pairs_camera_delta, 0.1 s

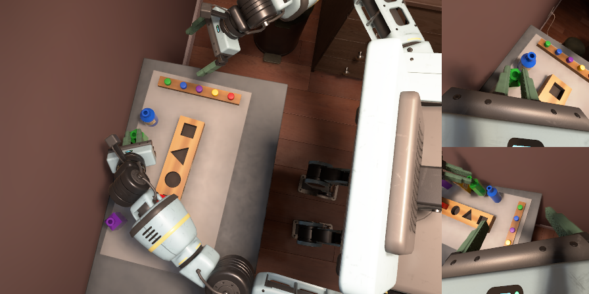R -63 -248 927, -68 29 67, -25 -95 17, 110. L -237 -33 971, -15 -59 79, 98 -21 3, 20. Base. Camera 1076, -1 -17 -98

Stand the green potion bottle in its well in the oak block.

R: position x=+0 y=+0 z=+0 | L: position x=+3 y=+5 z=-28 rotation rx=-0.1 ry=-1.4 rz=-8.1 grip=-20 | base forward=+0 left=+0 turn_left=+0.0
